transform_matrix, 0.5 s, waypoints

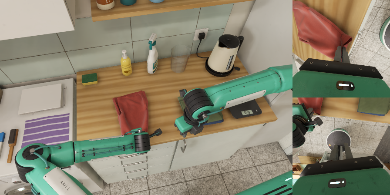R 407 -2 1153, 0 0 -100, 30 -95 0, 22. L 505 190 929, 44 5 -90, -89 -10 -44, 4. Base. Camera 113 197 1871, 56 -8 -83, -17 -99 -2
right matrix: 0.953 0.302 0.000 0.407 0.302 -0.953 -0.002 -0.002 0.000 0.002 -1.000 1.153; gripper: 0.022
left matrix: 0.116 -0.891 0.439 0.505 -0.993 -0.105 0.049 0.190 0.002 -0.442 -0.897 0.929; gripper: 0.004
base: 0.000 0.000 0.000

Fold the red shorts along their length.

right matrix: 0.953 0.302 -0.001 0.407 0.302 -0.953 -0.002 -0.002 -0.001 0.001 -1.000 1.153
left matrix: 0.115 -0.807 0.579 0.483 -0.993 -0.095 0.065 0.187 0.002 -0.582 -0.813 0.928; gripper: 0.000
